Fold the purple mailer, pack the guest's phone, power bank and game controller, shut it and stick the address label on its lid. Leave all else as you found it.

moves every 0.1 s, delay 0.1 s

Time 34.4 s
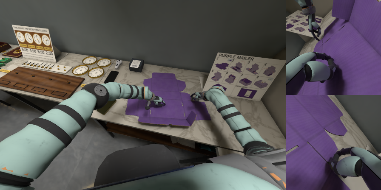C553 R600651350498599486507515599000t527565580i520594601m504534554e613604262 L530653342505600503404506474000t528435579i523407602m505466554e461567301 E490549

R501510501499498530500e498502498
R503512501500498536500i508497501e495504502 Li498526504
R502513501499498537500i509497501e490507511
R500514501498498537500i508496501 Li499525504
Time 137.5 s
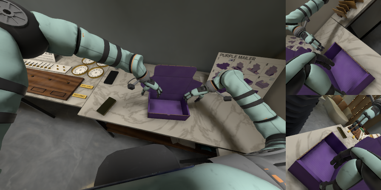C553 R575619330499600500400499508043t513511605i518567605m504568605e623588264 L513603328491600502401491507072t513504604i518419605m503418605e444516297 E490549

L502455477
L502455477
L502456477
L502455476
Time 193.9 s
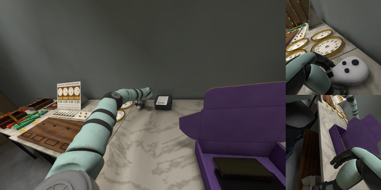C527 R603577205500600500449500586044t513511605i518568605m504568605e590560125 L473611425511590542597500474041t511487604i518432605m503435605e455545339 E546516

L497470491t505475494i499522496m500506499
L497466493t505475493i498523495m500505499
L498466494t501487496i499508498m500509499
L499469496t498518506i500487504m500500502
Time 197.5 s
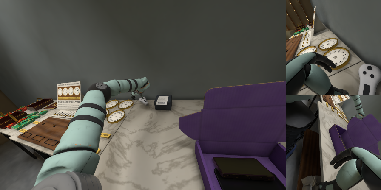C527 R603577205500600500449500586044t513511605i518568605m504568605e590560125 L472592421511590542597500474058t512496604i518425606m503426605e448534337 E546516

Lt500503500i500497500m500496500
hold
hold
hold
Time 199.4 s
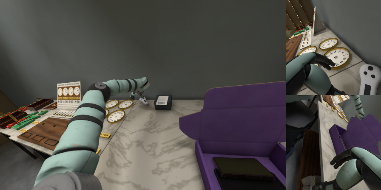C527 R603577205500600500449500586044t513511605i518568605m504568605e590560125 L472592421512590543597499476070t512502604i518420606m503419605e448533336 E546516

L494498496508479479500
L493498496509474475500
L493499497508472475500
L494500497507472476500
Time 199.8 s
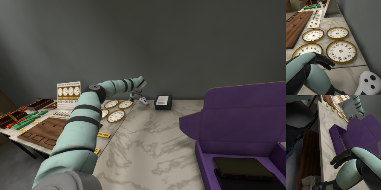C527 R603577205500600500449500586044t513511605i518568605m504568605e590560125 L470591420521579558595470505070t512502604i518420606m503419605e443534336 E546516

L494501497506472476500
L494501496505471476500
L494500495504470477500
L494500495504470478500
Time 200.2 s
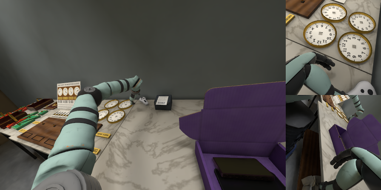C527 R603577205500600500449500586044t513511605i518568605m504568605e590560125 L467592419516564576563434542070t512502604i518420606m503419605e437536335 E546516

L494500495503470478500
L495500494502470479500
L495500494501469479500
L496500494500469479500
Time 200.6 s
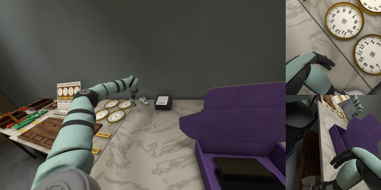C527 R603577205500600500449500586044t513511605i518568605m504568605e590560125 L465592417501558582520420557070t512502604i518420606m503419605e434537335 E546516

L497501493499469479500
L497500493498469480500
L498499493497468480500
L499499493496468480500
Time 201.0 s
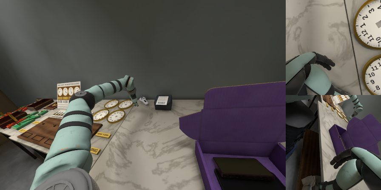C527 R603577205500600500449500586044t513511605i518568605m504568605e590560125 L463593415480562576466423554070t512502604i518420606m503419605e430538334 E546516

L500499492496468480500e495499498
L501499492495469480500
L502497493493469480500
L503496494492469480500
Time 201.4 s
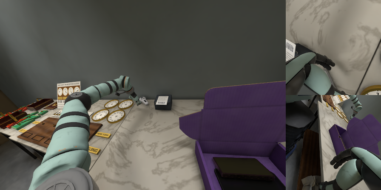C527 R603576205500600500449500586044t513511605i518568605m504568605e590560125 L463593411468575557423444531070t512502604i518420606m503419605e426538332 E546516

L504496494492469480500
L504494494491469481500
L505493495490470481500
L506493496489470480500
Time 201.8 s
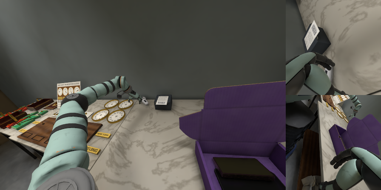C527 R603576205500600500449500586044t513511605i518568605m504568605e590560125 L466592408473592527404475488070t512502604i518420606m503419605e423538331 E546516

L505492497488470480500
L505490498488471479500
L505490498489474481500
L503493498493484488500
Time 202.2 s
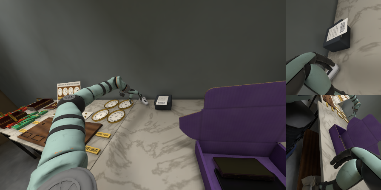C527 R603576205500600500449500586044t513511605i518568605m504568605e590560125 L469589407493600505412496453070t512502604i518420606m503419605e421538330 E546516

hold
hold
L500499499500500500500
hold
L499498499 B499504497
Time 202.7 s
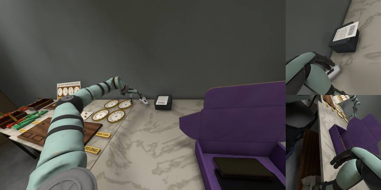C527 R603576205500600500449500586044t513511605i518568605m504568605e590560125 L470589406500600500417500445070t512502604i518420606m503419605e419538329 E546516

B498516489
B497531479
B496543470
B495550466
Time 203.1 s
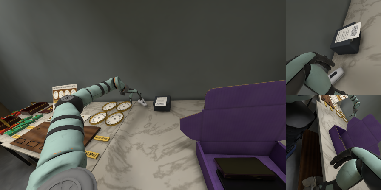C527 R603577205500600500449499586044t513511605i518568605m504568605e589560126 L469588407500600500417500445070t512502604i518420606m503419605e418538330 E546516

B495551465
B496546468
B497535475
B498521485
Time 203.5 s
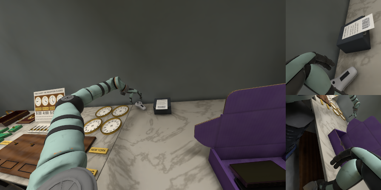C527 R604576205500600500449500586044t513511605i518568605m504568605e594560124 L470589406501600500417500445070t512502604i518420606m503419605e421538326 E546516

hold
hold
hold
hold
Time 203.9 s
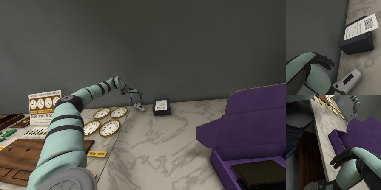C527 R604577205500600500449499586044t513511605i518568605m504568605e590560125 L470588406500600500416500445070t512502604i518420606m503419605e419538329 E546516

hold
hold
hold
hold
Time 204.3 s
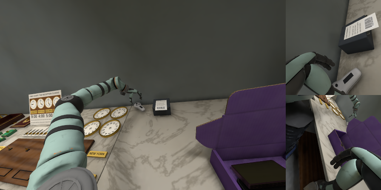C527 R603576205500600500449500586044t513511605i518568605m504568605e590560125 L469589406500600500417500445070t512502604i518420606m503419605e420538329 E546516

L503513510
L505529521500501500500
L504537520
L503538513
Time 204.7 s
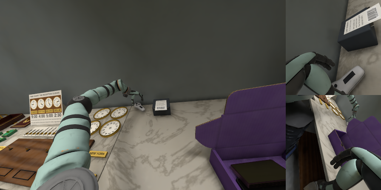C527 R603576205500600500449500586044t513511605i518568605m504568605e590560125 L471600413500600499416500446070t512502604i518420606m503419605e428545334 E546516

L500528506
L499515500
L499510499
L500510499
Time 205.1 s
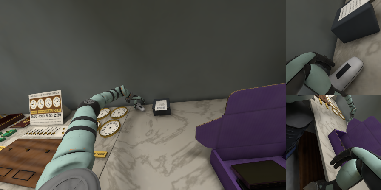C527 R603576205500600500449500586044t513511605i518568605m504568605e590560125 L471609415500600500416500446070t512502604i518420606m503419605e430549336 E546516

L500506499
hold
hold
Lt500497500i499502500m500502500
Lt500491500i499507500m500508500
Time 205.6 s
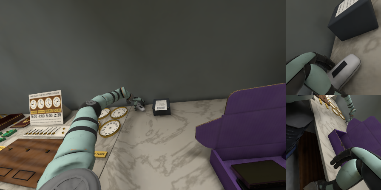C527 R603576205500600500449500586044t513511605i518568605m504568605e590560125 L471611415500600500416500446069t512501604i518420606m503419605e431551336 E546516

L500498499t500488500i500511500m500512500
Lt500488500i500510500m500512500
Lt500489500i500510500m500512500
Lt500501500i500511500
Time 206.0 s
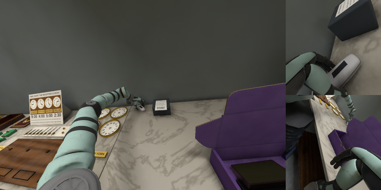C527 R603576205500600500449500586044t513511605i518568605m504568605e590560125 L471611415500600500416500446047t512491605i518431606m503431606e431551336 E546516

Lt500497500i500501500m501502499
Lt501486498i500503499m501503498
Lt502475496i500506498m501503498
Li500510498m500506498
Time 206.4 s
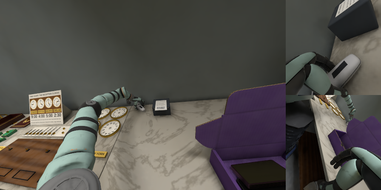C527 R603576205500600500449500586044t513511605i518568605m504568605e590560125 L471611415500600500416500446044t513489604i518434605m504431605e431551336 E546516

Lt501478496i499514498m500511498
Lm500513498
Lm500512498
hold
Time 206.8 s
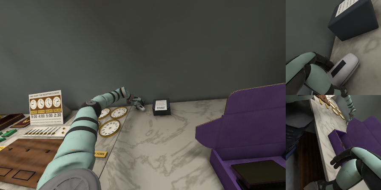C527 R603576205500600500449500586044t513511605i518568605m504568605e590560125 L471611415500600500416500446042t513488604i517434605m503432605e431551336 E546516

hold
L499488497
L499478495
L498470488t500478495i500513498
L497465482
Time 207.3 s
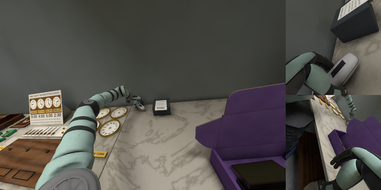C527 R603576205500600500449500586044t513511605i518568605m504568605e590560125 L471605413500600500416500446042t513488604i517434605m503432605e427546334 E546516

L496466477
L495469472
L494474468
L494479466
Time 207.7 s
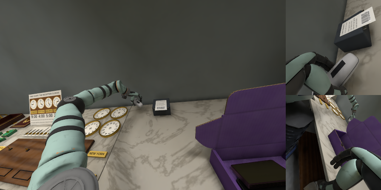C527 R603576205500600500449500586044t513511605i518568605m504568605e590560125 L469592403500600501416500445042t513488604i517435605m503432605e415537326 E546516

L494481464
L493481464
L493482464
L494483466
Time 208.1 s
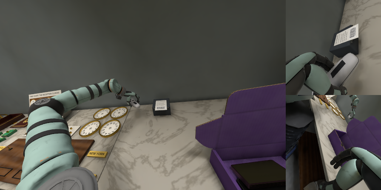C527 R603576205500600500449500586044t513511605i518568605m504568605e590560125 L467584387500600501416500445042t513488604i517435605m503432605e404532315 E546516

L496489479
L499495492
hold
hold
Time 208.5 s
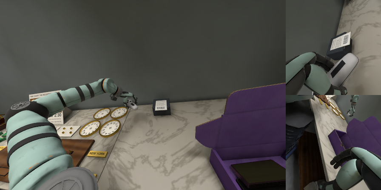C527 R604576205500600500449500586044t513511605i518568605m504568605e590560125 L466581380500600500416500446042t513488604i517435605m503432605e401530311 E546516

B500499501
B502494510
B506483526
B510472543
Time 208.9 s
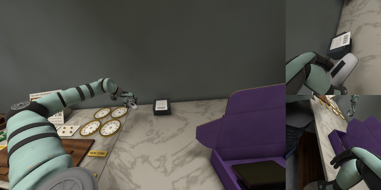C527 R604576205500600500449500586044t513511605i518568605m504568605e594560126 L466582380501600500416500446042t513488604i517435605m503432605e402530309 E546516

B512465554
B513462558
Lt499478496 B513463556
B511469548
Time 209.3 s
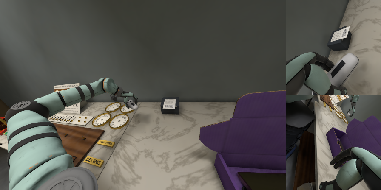C527 R603577205500600500449499586044t513511605i518568605m504568605e593560127 L466581380500600500416500446042t513488604i517435605m503432605e400530309 E546516

B508479533
L496500502500500500500 B504490516
B501492512
L496499500 B500483524
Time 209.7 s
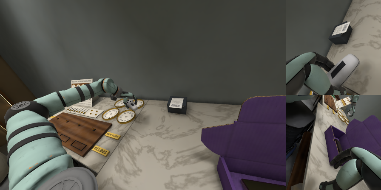C527 R603577205500600500449500586044t513511605i518568605m504568605e590560125 L465581381500600500416500446042t511489604i517435605m503432605e400530310 E546516

Lt502477495i500512498 B501472541
B502464553
B503460557
B503461555
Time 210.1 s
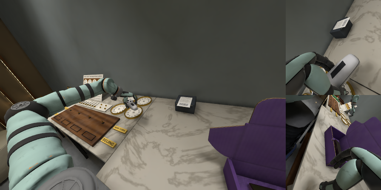C527 R604577205500600500449500586044t513511605i518568605m504568605e594560126 L466581380500600500416500446042t511488604i518435605m503432605e401530308 E546516

B502467548
B501477533
B500489516
B499492512
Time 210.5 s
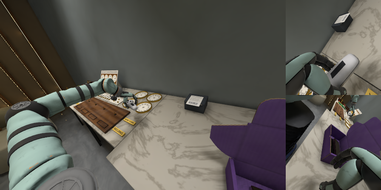C527 R603577205499600500449499586044t513511605i518568605m504568605e590560126 L465581381500600500416500446042t511488604i518435605m503432605e400530312 E546516

Lt503477496 B496484524
B494472541
B493464553
B492460558
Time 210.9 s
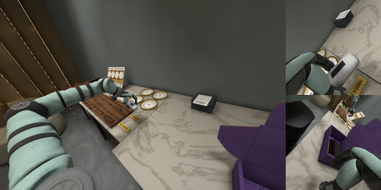C528 R604576204500600500449501586044t513511605i518568605m504568605e592560123 L466582380500600499416500446042t512488604i518435605m503432605e402530309 E546516

B492461557
B493467549
B495477535
B497489517
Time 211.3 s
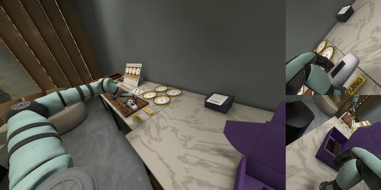C527 R603577205500600500449499586044t513511605i518568605m504568605e590560126 L466581381500600500416500446042t513489605i518435605m503432605e401530313 E546516

hold
hold
hold
hold
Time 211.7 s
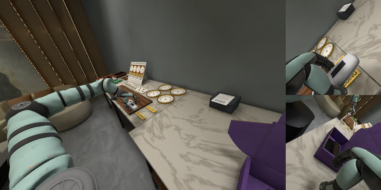C527 R604576205500600500449500586044t513511605i518568605m504568605e591560125 L466582380500600500416500446042t513489605i518435605m503432605e402530311 E546516

hold
hold
hold
hold
